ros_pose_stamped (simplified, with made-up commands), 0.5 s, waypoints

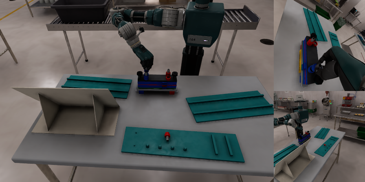R 339 -243 160, -1 -1 -100, 32 95 -1, 0, tips 15 37 124, 16 60 125, 7 45 62, -11 43 56, -22 42 51. Base. Camera 1182 -19 751, -71 -24 -66, -29 96 -4
pose: {position: {x: 0.3388, y: -0.2431, z: 0.1602}, orientation: {x: -0.160, y: -0.987, z: 0.005, w: 0.005}}
gripper: {position: 0.0004}
thumb: {thumb_x: 0.0150, thumb_y: 0.0370, thumb_z: 0.1239}
index: {index_x: 0.0155, index_y: 0.0595, index_z: 0.1254}
middle: {middle_x: 0.0067, middle_y: 0.0452, middle_z: 0.0624}
ring: {ring_x: -0.0106, ring_y: 0.0426, ring_z: 0.0560}
little: {little_x: -0.0220, little_y: 0.0422, little_z: 0.0509}
base: {forward: 0.0000, left: 0.0000, turn_left: 0.000}

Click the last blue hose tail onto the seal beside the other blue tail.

pose: {position: {x: 0.3382, y: -0.2454, z: 0.1537}, orientation: {x: -0.162, y: -0.986, z: -0.027, w: -0.009}}
gripper: {position: 0.0002}
thumb: {thumb_x: 0.0174, thumb_y: 0.0618, thumb_z: 0.1136}
index: {index_x: 0.0208, index_y: 0.0328, index_z: 0.1130}
middle: {middle_x: 0.0066, middle_y: 0.0448, middle_z: 0.0629}
ring: {ring_x: -0.0106, ring_y: 0.0422, ring_z: 0.0561}
little: {little_x: -0.0213, little_y: 0.0413, little_z: 0.0514}
